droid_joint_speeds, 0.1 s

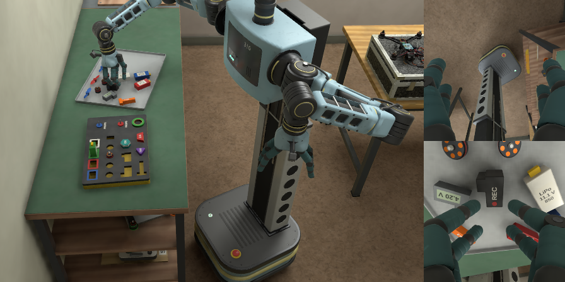R joints 80 80 -104 83 -82 72 -41, 399 -486 908, -11 11 -99, -74 -67 0, 32, tips 19 -24 131, 19 24 131, -19 23 131, -19 -23 131. L joints 98 118 -68 135 -71 113 -17, 235 421 1174, 0 0 -100, 80 -60 0, 112, tips 19 66 131, 19 -66 131, -19 -66 131, -19 66 131. Torso joints 782. Base. Camera 821 1028 2046, -36 -62 -70, -88 48 3

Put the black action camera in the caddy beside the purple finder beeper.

[-0.06, -0.07, -0.07, -0.08, 0.03, -0.12, -0.03, 0.71, 0.000, 0.000, 0.000, 0.000, 0.000, 0.000, 0.000, 0.000, 0.000, 0.000, 0.000, 0.000, 0.00, 0.00, 0.00, 0.00, 0.00, 0.00, 0.00, 0.00, 0.000, 0.000, 0.000, 0.000, 0.000, 0.000, 0.000, 0.000, 0.000, 0.000, 0.000, 0.000, -0.001, 0.000, 0.000, 0.00]
